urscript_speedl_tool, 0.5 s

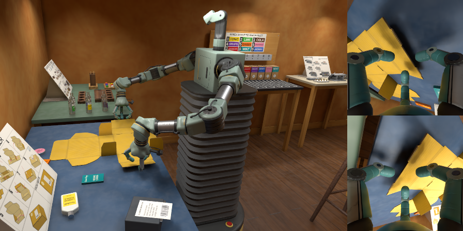R -313 625 1564, 11 93 -35, 29 -37 -88, 44, tips 0 -30 133, 26 15 132, -26 15 132. L -135 625 1018, -12 93 36, 29 37 -88, 44, tips 0 30 132, 26 -15 133, -26 -15 132. Base. Camera 660, 2 35 94, 100 -5 0

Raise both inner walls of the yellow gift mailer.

speedl(in_tool([-0.001, 0.030, 0.057, 0.00, 0.00, 0.00]), a=5) # right
rq_move(175) # right
set_thumb([0.000, 0.000, 0.000]) # right
set_index([0.000, 0.000, 0.000]) # right
set_middle([0.000, 0.000, 0.000]) # right
speedl(in_tool([0.001, -0.035, 0.060, 0.00, 0.00, 0.00]), a=5) # left
rq_move(176) # left
set_thumb([0.000, 0.000, 0.000]) # left
set_index([0.000, 0.000, 0.000]) # left
set_middle([0.000, 0.000, 0.000]) # left
set_base([0.000, 0.000, 0.000])
